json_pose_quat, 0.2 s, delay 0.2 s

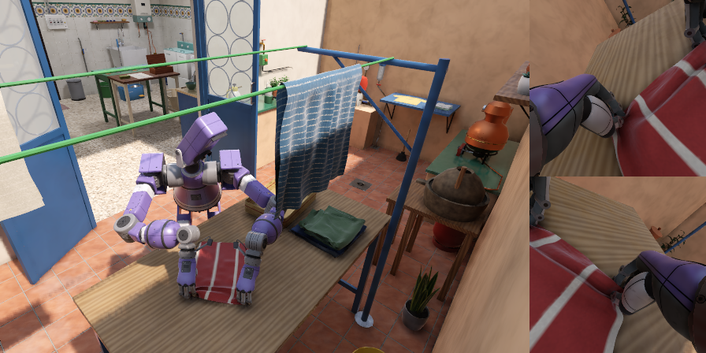R 629 -5 15, -3 0 -100, 99 -14 -3, 0, tips 20 47 119, 27 61 125, 5 60 125, -12 56 122. L 688 187 15, 4 -2 -100, -91 40 -4, 0, tips 15 -47 120, 22 -56 125, 4 -54 123, -13 -53 122. Base. Camera 1461 102 995, -85 16 -50, 17 99 4
{"right": {"position": [0.629, -0.005, 0.015], "rotation": [0.010, -0.754, -0.657, 0.009], "gripper": 0.000, "thumb": [0.020, 0.047, 0.119], "index": [0.027, 0.061, 0.125], "middle": [0.005, 0.060, 0.125], "ring": [-0.012, 0.056, 0.122]}, "left": {"position": [0.688, 0.187, 0.015], "rotation": [0.010, -0.546, 0.837, -0.019], "gripper": 0.000, "thumb": [0.015, -0.047, 0.120], "index": [0.022, -0.056, 0.125], "middle": [0.004, -0.054, 0.123], "ring": [-0.013, -0.053, 0.122]}, "base": [0.000, 0.000, 0.000]}

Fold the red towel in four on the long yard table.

{"right": {"position": [0.628, -0.004, 0.010], "rotation": [0.012, -0.753, -0.658, 0.013], "thumb": [0.020, 0.072, 0.105], "index": [0.019, 0.038, 0.115], "middle": [0.005, 0.049, 0.120], "ring": [-0.012, 0.055, 0.122]}, "left": {"position": [0.688, 0.189, 0.009], "rotation": [0.008, -0.547, 0.837, -0.015], "thumb": [0.020, -0.075, 0.103], "index": [0.020, -0.032, 0.114], "middle": [0.005, -0.045, 0.119], "ring": [-0.013, -0.051, 0.122]}}
